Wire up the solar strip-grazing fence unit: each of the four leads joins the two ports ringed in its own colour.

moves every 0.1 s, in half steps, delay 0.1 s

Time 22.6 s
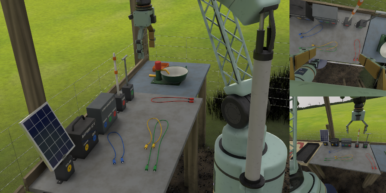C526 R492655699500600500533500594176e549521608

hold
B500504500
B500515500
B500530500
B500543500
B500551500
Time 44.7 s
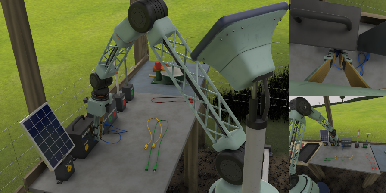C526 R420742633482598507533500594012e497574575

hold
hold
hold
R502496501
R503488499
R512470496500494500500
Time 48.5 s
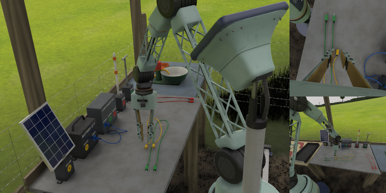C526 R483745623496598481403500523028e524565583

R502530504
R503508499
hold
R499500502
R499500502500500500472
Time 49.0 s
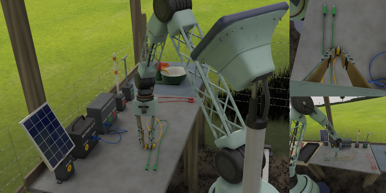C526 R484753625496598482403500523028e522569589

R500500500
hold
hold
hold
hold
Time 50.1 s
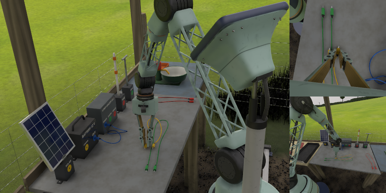C526 R484751625494598482405500530012e523568587

R427436470500570500500
R406456462499568502500
R397476462498564503500
R399486463498562503500
R401494466498560503500
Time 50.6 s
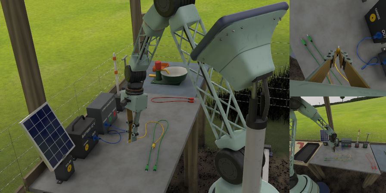C526 R464737617487599489439500579012e522560571

R405502471498558503500
R409508476500556504500
R411514477500552504500
R414516484500550504500
R416520492500550504500
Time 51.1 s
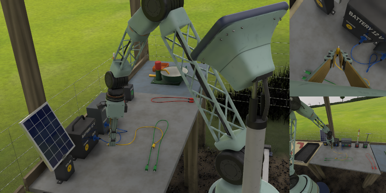C526 R439738609483599498488500599012e510562564

R422524498500548504500
R428520508501544503500
R442514514501534503500
R465508512501520503500
R485502505502510504500
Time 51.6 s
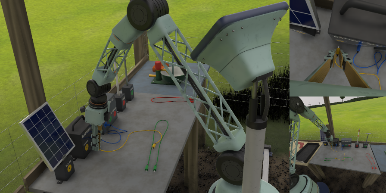C526 R420742610483598505529500596012e496569562

hold
hold
hold
hold
hold
R496500502
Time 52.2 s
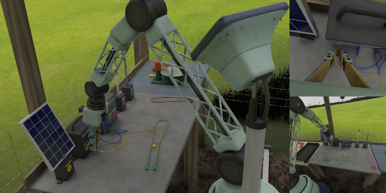C526 R418743610482598507533500594012e496569562

R492500502
R488500504
R485500505
R485500505
R485500505
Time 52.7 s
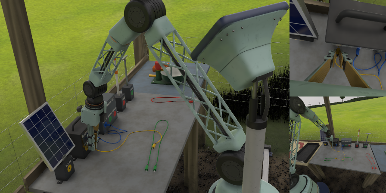C526 R415743611482598506533500594012e494570563

R484500507
R481500508
R481500508
R484500507
hold
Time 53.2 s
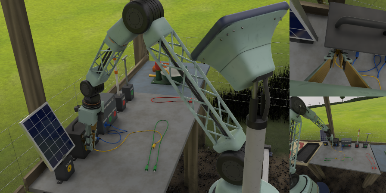C526 R413742612484598506533500594012e493571563

hold
R492500505
R497500501
R500500500
R503500499
hold
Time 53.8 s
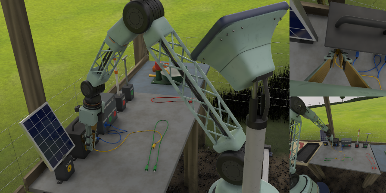C526 R413742612482598507533500594012e493571563

hold
R503500499500500500515
hold
hold
hold
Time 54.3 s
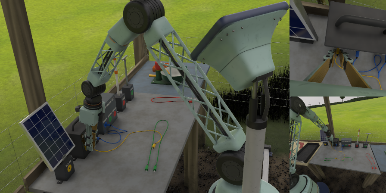C526 R414743612482598506533500594024e494571563

R500496500
R501488498
R512468496500496500500
R527444493500488500500
R548438494500476500500
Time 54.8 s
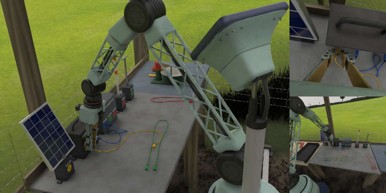C526 R414740611482598506532500595027e496569562

R568452496499462497500
R578468502499452497500
R583480505498448499500
R584490508498448499500
R587496510499446497500
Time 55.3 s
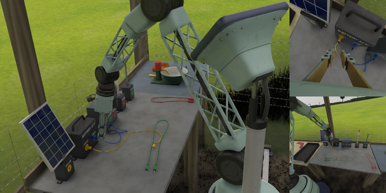C526 R432728611480598500497499600028e512559559

R591500512498444496500
R594502514498444496500
R598508515499440497500
R604508513500436496500
R606512517500434496500
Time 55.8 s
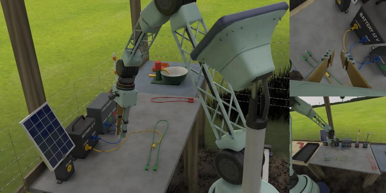C526 R456728614482598490447499585028e524557564

R608518518500434496500
R609522521500434496500
R603524519500436496500
R584526515501446494500
R561528511501458494500
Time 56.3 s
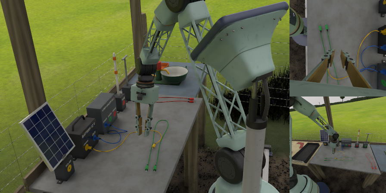C526 R484732619490598482408498540028e533557572

R534524506501472494500
R516518505500486496500
hold
hold
hold
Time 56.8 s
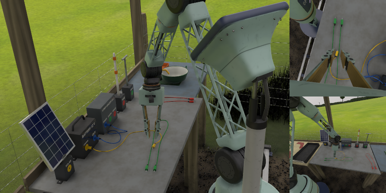C526 R493737621495598481402499519028e533559577

R500500500
hold
hold
R503506507503502499500
R504514512505504499500
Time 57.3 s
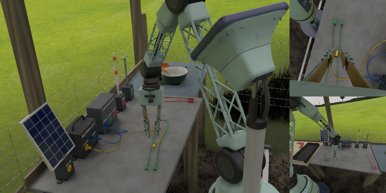C526 R493737621496598482402500519028e533559576

R505528515511510497500
R505542515516514496500
R504548509519516495500
R501548505517514494500
R500540500514508497500
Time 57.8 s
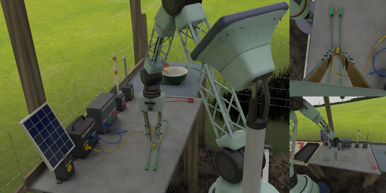C526 R494746625498600493404500529028e530561578

R500532500508504498500
R503520499
R499512502
hold
hold
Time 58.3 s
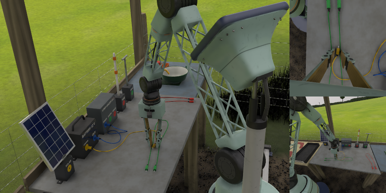C526 R494753625499600498405500532027e525564581

R501500498500500500472
hold
R500500500
hold
hold
hold
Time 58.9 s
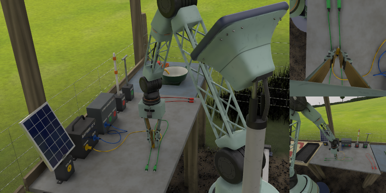C526 R494753625499600498405500532013e525564581

hold
hold
R500490500500506500500
R497476498500514500500
R480454483500528500500
R456440464500540500500
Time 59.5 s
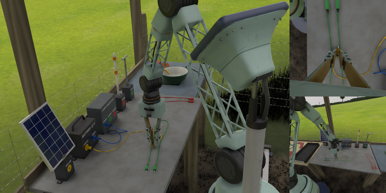C526 R494750624499600498407500537012e527562579

R430442442501546498500
R409458429498546499500
R400474422497546501500
R398480421496548502500
R397486419497548505500
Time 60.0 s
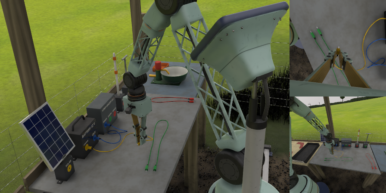C526 R475738609501600501430500571012e522556561

R394492420497548505500
R394498420495548504500
R394500420495548504500
R392504424497548505500
R391508425497548505500
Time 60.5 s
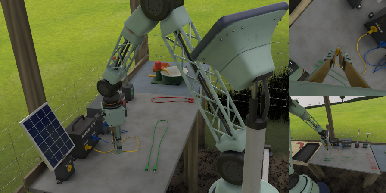C526 R448735588501600501468499595012e509558549

R388514431497548505500
R387516435497548505500
R387524447497546505500
R391528460497542505500
R407524484497536505500
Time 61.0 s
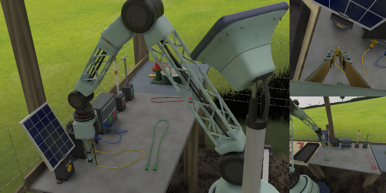C526 R419739570501600502512498599012e491565541

R431516503497528505500
R457508509499516506500
R479504508499508506500
R492502505
hold
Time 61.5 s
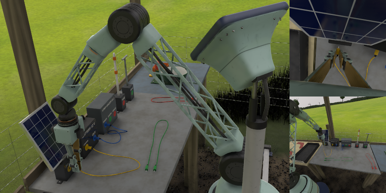C526 R403742569499600501533500594012e481572542

hold
hold
hold
R496500500
R492500502
R488502504
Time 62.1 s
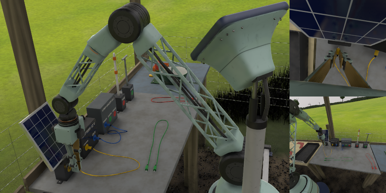C526 R402742569498600500533500594012e481572542

R485502505
R484500507
R484498507
R483500506
R483500506
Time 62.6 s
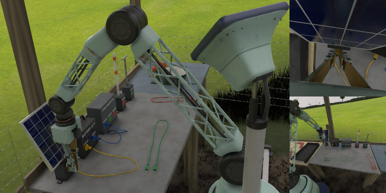C526 R399742570499600500533500594012e478574543

R483500506
R485500505
hold
hold
R485500505
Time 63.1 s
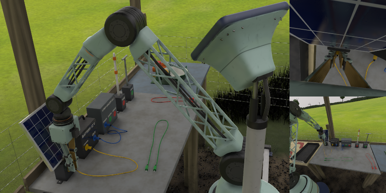C526 R398742571501600500533500594012e477575543

R484500507
hold
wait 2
R491500504
R497500501
R500500500
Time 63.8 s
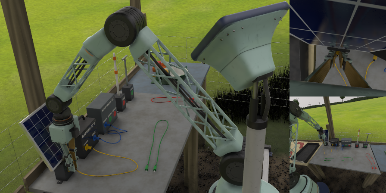C526 R398742571501600499533500594012e477575543

R503500499
hold
hold
R502500501500500500515
hold
hold
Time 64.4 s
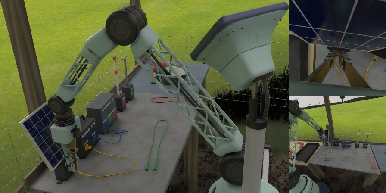C526 R398742571498600500533500594012e478574543

hold
hold
hold
R499496497
R501488498
R508468498500496500500
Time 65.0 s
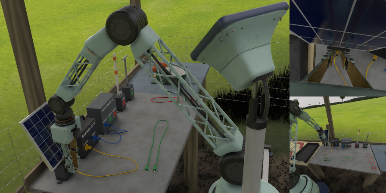C526 R398742571498600500533500594028e478574543

R519444495500488500500
R544434493501474503500
R573446495502458504500
R594466498500446504500
R602482501500440504500
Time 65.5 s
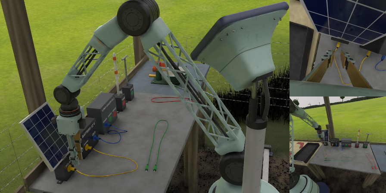C526 R407730570495600501515500599028e492564539

R604492506499440502500
R602496505499442502500
R596500506497444501500
R594504507497446501500
R591506508497446501500
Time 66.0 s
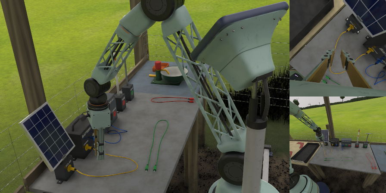C526 R434727571490599497461499592028e512554539

R594508507497446501500
R594508507496448500500
R591512508497446498500
R593514509497444498500
R595518508497444498500
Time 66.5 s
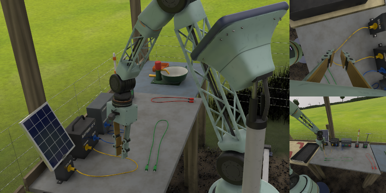C526 R458729573489599489422498562028e525550543

R594522510497444498500
R583526510495450497500
R563526507496460495500
R539524505499472495500
R518516501500484496500
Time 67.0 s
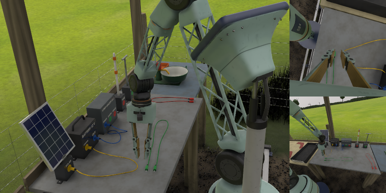C526 R481734576494598482402498521028e530550550

R506510501
hold
hold
hold
R501522510
